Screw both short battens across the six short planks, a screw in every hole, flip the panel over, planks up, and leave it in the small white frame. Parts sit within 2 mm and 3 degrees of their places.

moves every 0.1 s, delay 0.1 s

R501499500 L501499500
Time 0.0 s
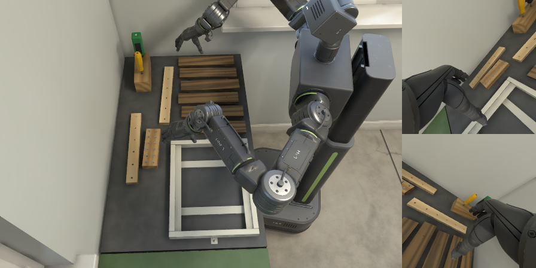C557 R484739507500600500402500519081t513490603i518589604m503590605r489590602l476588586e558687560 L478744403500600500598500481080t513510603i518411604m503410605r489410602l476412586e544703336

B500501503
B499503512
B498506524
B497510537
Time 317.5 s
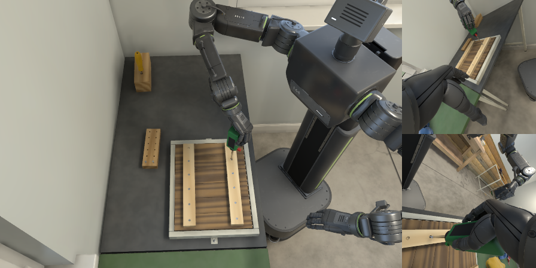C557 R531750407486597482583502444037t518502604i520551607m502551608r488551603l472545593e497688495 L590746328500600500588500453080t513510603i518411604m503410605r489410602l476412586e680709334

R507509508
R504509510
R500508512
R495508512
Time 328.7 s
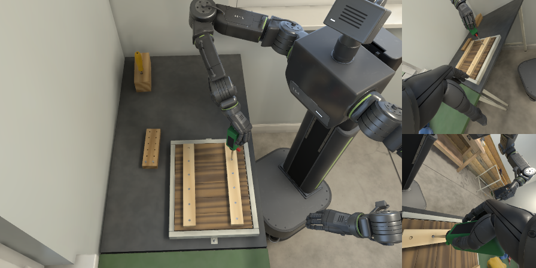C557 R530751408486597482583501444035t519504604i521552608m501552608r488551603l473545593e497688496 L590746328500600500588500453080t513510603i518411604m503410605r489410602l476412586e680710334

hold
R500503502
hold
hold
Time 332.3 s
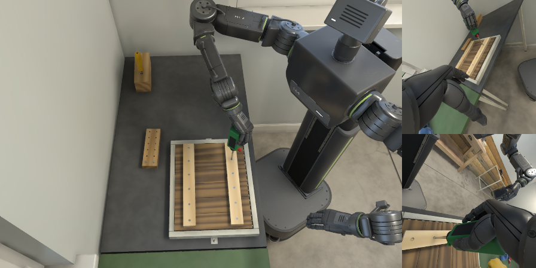C557 R531753409486597481583501445036t517503604i521551608m501552608r488551603l472546593e497689496 L590746328500600500588500453080t513510603i518411604m503410605r489410602l476412586e680710334

hold
hold
hold
hold
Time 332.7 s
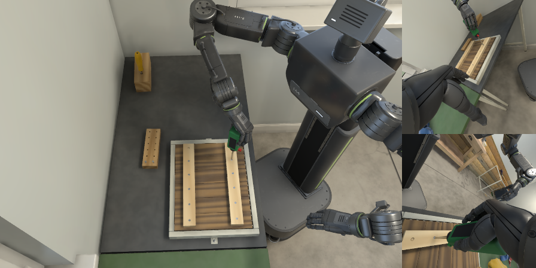C557 R531753409486597481584502445037t512502604i520549607m502552608r488552603l472548593e497689496 L590746328500600500588500453080t513510603i518411604m503410605r489410602l476412586e680710334

hold
R499505501
R499502501
R500499501
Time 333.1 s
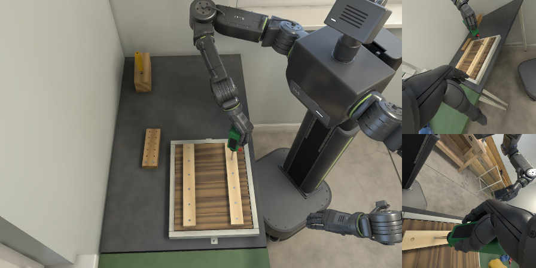C557 R531753409486597481584501445037t513501604i520549607m502552608r488552603l472547593e497689496 L590746328500600500588500453080t513510603i518411604m503410605r489410602l476412586e680710334

R500496501
R500491501
R499486501
R491480501500502500500
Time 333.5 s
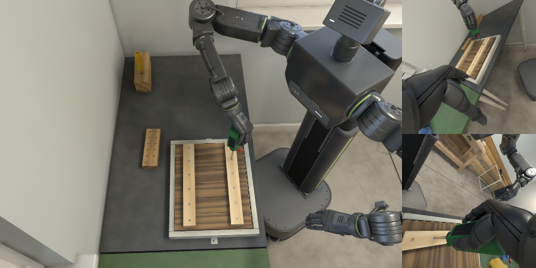C557 R531752409487597482583501444036t518503604i520551608m502552608r488551603l472546593e497689496 L589746327500600500588500453080t513510603i518411604m503410605r489410602l476412586e680710334

R479477501500504500500e503493511
R460482501500508500500r501492497e504495513
R443488500500511500500t497517498r502491496e503502513
R431495500500512500500r502490496e502505510
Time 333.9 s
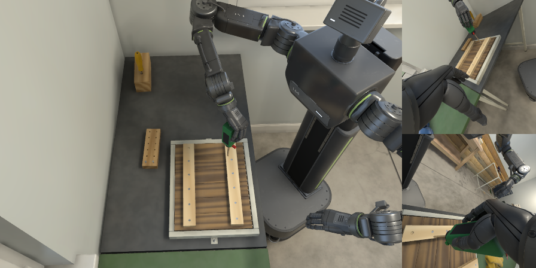C557 R524746409486597483580501440035t520504604i521551608m502552608r488550603l473546593e498687499 L590746328500600500588500453080t513510603i518411604m503410605r489410602l476412586e680709334

R426498499500513500500t496517498r502489496e500507504
R425499500499513501500e500506502
R425499500500514501500e498507496
R425499500500513501500e497505491
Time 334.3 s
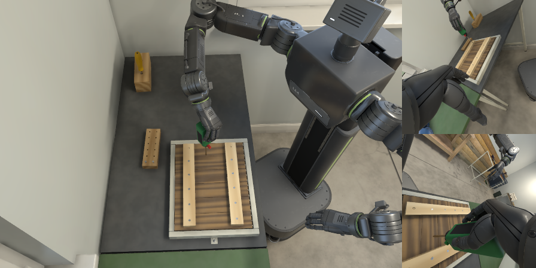C557 R501746408484598485571500430035t520504604i520551608m502551608r488548603l473545593e499689501 L589746328500600500588500453080t513510603i518411604m503410605r489410602l476412586e680709335

R425499499500513501500e495507485
R424498499500513501500e495505482
R424498499500514501500e494507477
R425499499500514501500e494506472
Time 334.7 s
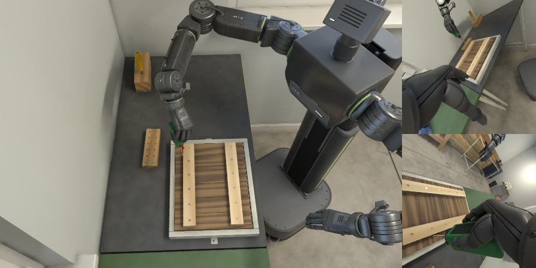C557 R477746408483598487561500421035t520504604i520551608m502551608r488548603l473545593e497691498 L589746328500600500588500453080t513510603i518411604m503410605r489410602l476412586e680709335

R426500499500514502500e493509466
R429507499500513502500e494511461
R436514499500512502500e495516457 Le498500499
R454523499e497518464
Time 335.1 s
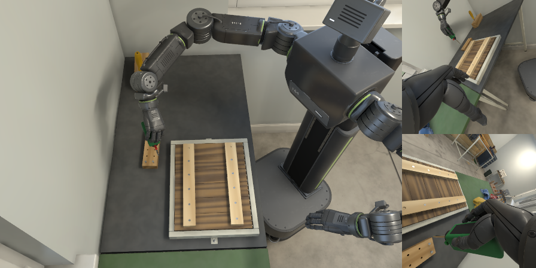C557 R454747407481598490549501413035t520504604i520551608m502551608r488548603l473545593e495694489 L589746328500600500588500453080t513510603i518411604m503410605r489410602l476412586e680709335

R473526500500505501500e499517475
R488521501
hold
R500504501
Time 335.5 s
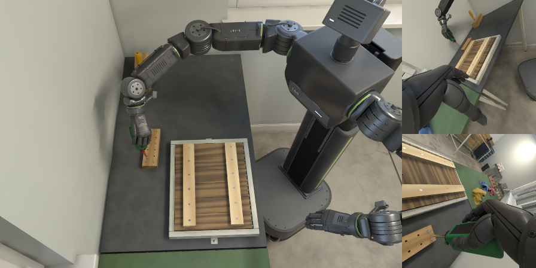C557 R444754407480598491544501410035t520504604i520551608m502551608r488548603l473545593e495699480 L589746328500600500588500453080t513510603i518411604m503410605r489410602l476412586e680710335

hold
hold
R501499500500500501500
hold
R501498501
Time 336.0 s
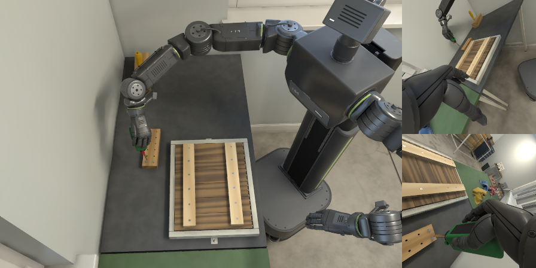C557 R444755407480598491544501410035t520504604i520551608m502551608r488548603l473545593e495700479 L589746328500600500588500453080t513510603i518411604m503410605r489410602l476412586e680710335

hold
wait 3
R501500501500501502500
R502501501500501504500
R502502501
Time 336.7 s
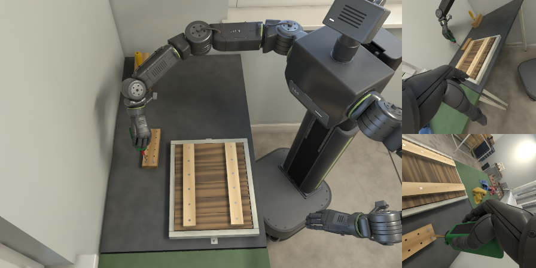C557 R444756407478597491543502410035t520504604i520551608m502551608r488548603l473545593e495700480 L589746328500600500588500453080t513510603i518411604m503410605r489410602l476412586e680710335

R502501501
R501502501
R501503501
R501503501
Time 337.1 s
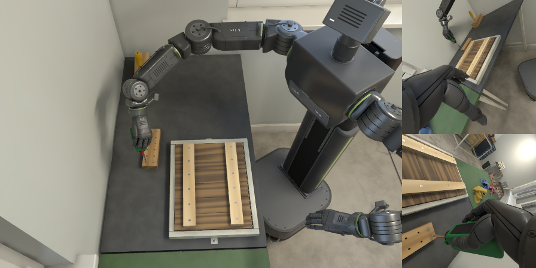C557 R444756407476597491543503410035t520504604i520551608m502551608r488548603l473545593e495700481 L589746328500600500588500453080t513510603i518411604m503410605r489410602l476412586e680710335

R501504501
R502505501
R502507502
R502506502
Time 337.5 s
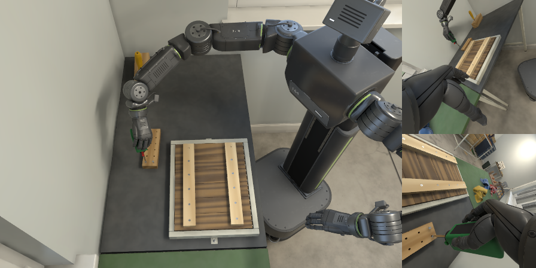C557 R444758407476597491543503410035t520504604i520551608m502551608r488548603l473545593e495701481 L589746328500600500588500453080t513510603i518411604m503410605r489410602l476412586e680710335

R501506502
hold
hold
R500501502
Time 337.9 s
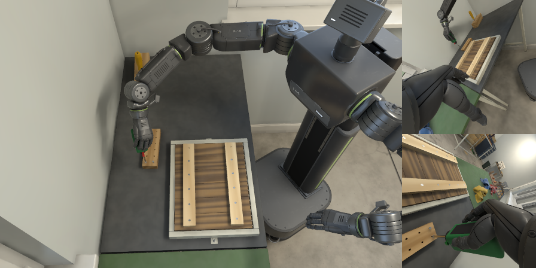C557 R444759407475597491543503410035t520504604i520551608m502551608r488548603l473545593e495701481 L590746328500600500588500453080t513510603i518411604m503410605r489410602l476412586e680710335

R501498502
R501494502
R501489502
R501481501
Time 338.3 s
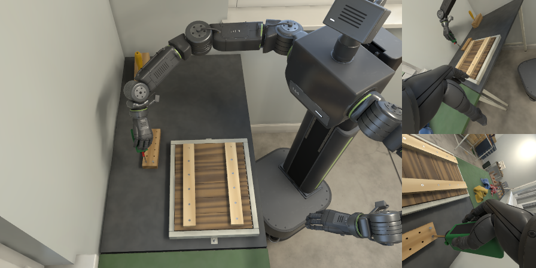C557 R444758407476597492543503410035t520504604i520551608m502551608r488548603l473545593e495701481 L589746327500600500588500453080t513510603i518411604m503410605r489410602l476412586e680710334

R501473501
R502465501
R503460502e501480503
R512462504e502479513
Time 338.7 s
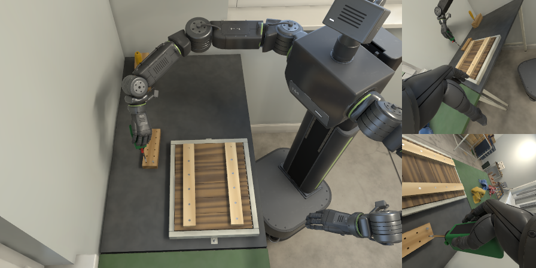C557 R444750407476597491543503410035t521504604i520551608m502551608r488548603l473545593e495698482 L589746328500600500588500453080t513510603i518411604m503410605r489410602l476412586e680710335

R525467508e502478523
R543478514e506480540
R559487518e510484550
R569495521e513488553
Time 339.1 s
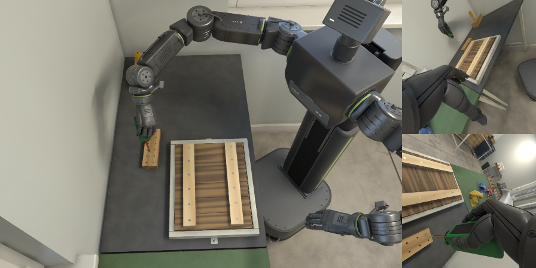C557 R452741409476597492543503410035t521504604i520551608m502551608r488548603l473545593e496691489 L589746327500600500588500453080t513510603i518411604m503410605r489410602l476412586e680710335

R574498522e516490552
R575499522e517494548
R572500521e517494541
R559504518
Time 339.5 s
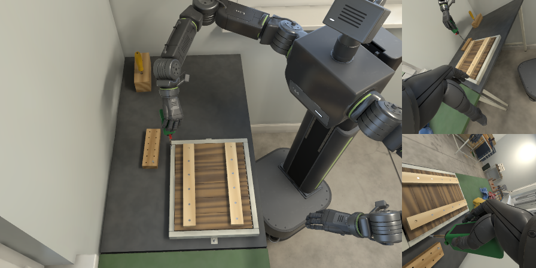C557 R477741416475596491543503410035t521504604i520551608m502551608r488548603l473545593e502687509 L589746328500600500588500453080t513510603i518411604m503410605r489410602l476412586e680710335

R543508513
R526508508
hold
hold
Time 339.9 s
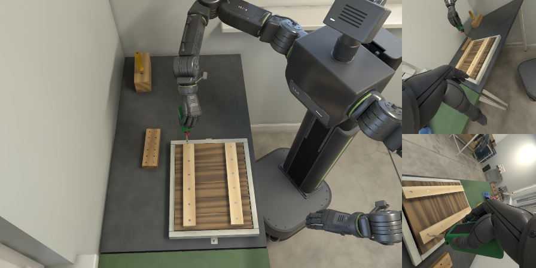C557 R487743420475597491543503410035t521504604i520551608m502551608r488548603l473545593e504687514 L589746328500600500588500453080t513510603i518411604m503410605r489410602l476412586e680710334

hold
hold
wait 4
R501501500
R500503500500500501500
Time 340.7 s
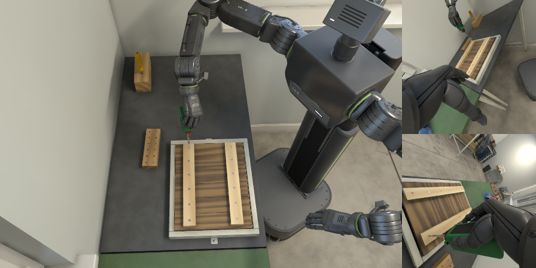C557 R488743420476597491543503410035t521504604i520551608m502551608r488548603l473545593e504688514 L589746328500600500588500453080t513510603i518411604m503410605r489410602l476412586e680710335

R500504500
R500504501
R501506501
R502509501
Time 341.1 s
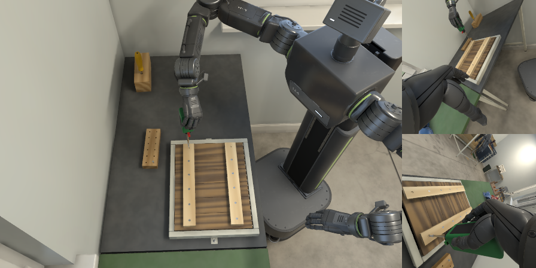C557 R487745419476597491543503410035t521504604i520551608m502551608r488548603l473545593e504688514 L589746328500600500588500453080t513510603i518411604m503410605r489410602l476412586e680710335

R502511502
R502511502
R501510502
R501508502
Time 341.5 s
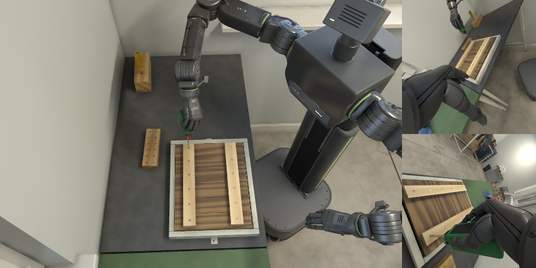C557 R488749420476597491543503410035t521504604i520551608m502551608r488548603l473545593e503690514 L589746328500600500588500453080t513510603i518411604m503410605r489410602l476412586e680710335

R501507502
R500506502
R500506501
R499506501
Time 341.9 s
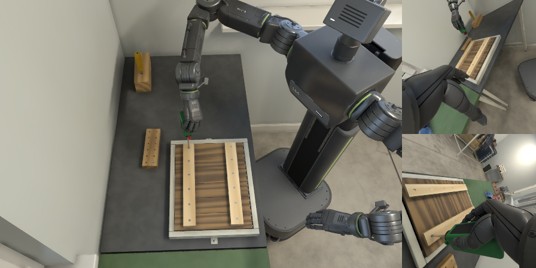C557 R488750420475596491543503410035t521504604i520551608m502551608r488548603l473545593e503690514 L590746328500600500588500453080t513510603i518411604m503410605r489410602l476412586e680710335

R499507501
hold
R499507502
R499508502
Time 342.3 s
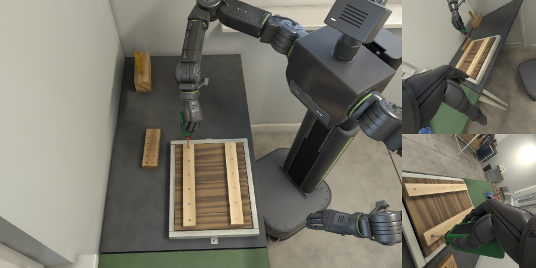C557 R488751420475596491543503410035t520504604i520551608m502551608r488548603l473545593e503690513 L590746328500600500588500453080t513510603i518411604m503410605r489410602l476412586e680710334

hold
hold
hold
hold
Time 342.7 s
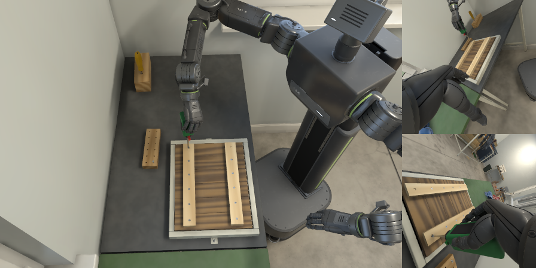C557 R488751420475596491543503410035t520504604i520551608m502551608r488548603l473545593e503691513 L590746328500600500588500453080t513510603i518411604m503410605r489410602l476412586e680710334

hold
R499506502
R499506502501501500500
hold
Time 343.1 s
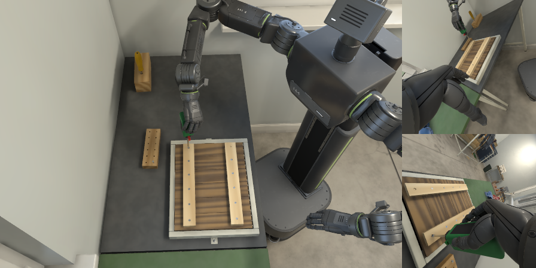C557 R488751420475596491543503410035t520504604i520551608m502551608r488548603l473545593e503691513 L590746328500600500588500453080t513510603i518411604m503410605r489410602l476412586e680710334

hold
hold
hold
hold
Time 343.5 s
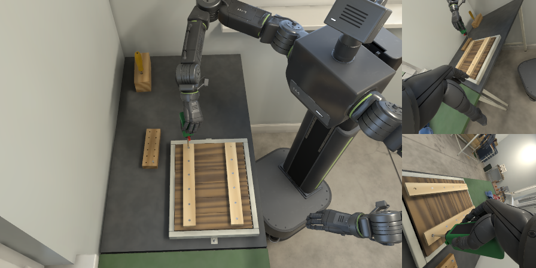C557 R487751420474596492543504410035t520504604i520551608m502551608r488548603l473545593e503691513 L590746327500600500588500453080t513510603i518411604m503410605r489410602l476412586e680710334

hold
R499507502
R498509503
R498510503
